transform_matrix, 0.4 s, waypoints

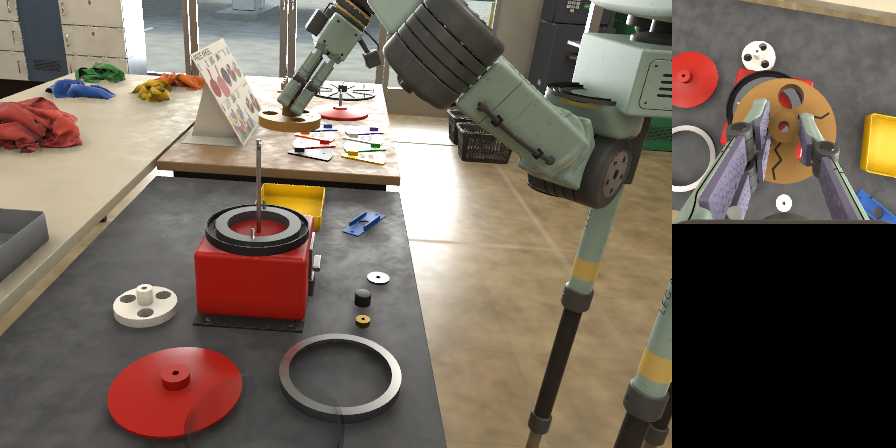R 662 -128 356, 54 10 -84, 18 -98 0, 24. Base. Camera 568 794 554, 1 -91 -42, -100 -4 6
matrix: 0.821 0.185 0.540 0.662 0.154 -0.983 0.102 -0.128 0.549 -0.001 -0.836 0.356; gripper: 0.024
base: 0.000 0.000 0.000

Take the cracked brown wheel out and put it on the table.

matrix: 0.840 0.004 0.543 0.593 0.003 -1.000 0.003 -0.200 0.543 0.000 -0.840 0.229; gripper: 0.001
